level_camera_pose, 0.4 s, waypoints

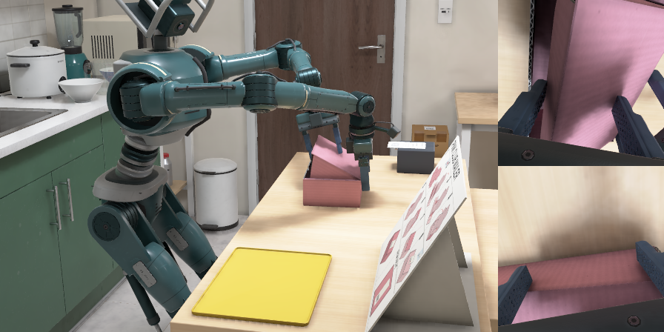R 305 546 1810, 11 99 12, -16 14 -98, 110. L 204 494 1882, 21 95 -22, 95 -26 -19, 69. Base. Camera 609, -1 27 96, 100 2 0
R576637703511599512484514402110 L551624720521595478595474481069 B500500500

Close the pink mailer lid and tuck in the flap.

R576637703511599513484514402110 L547628721507598481598489481094
